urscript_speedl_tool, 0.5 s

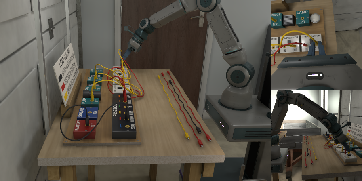R -57 391 1513, -57 82 -4, -8 0 100, 11. Base. Camera 1266, 1 36 93, 100 -3 0

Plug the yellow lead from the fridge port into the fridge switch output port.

speedl(in_tool([-0.020, -0.003, 0.025, 0.00, 0.00, 0.00]), a=5)
rq_move(255)
set_base([0.000, 0.000, 0.000])
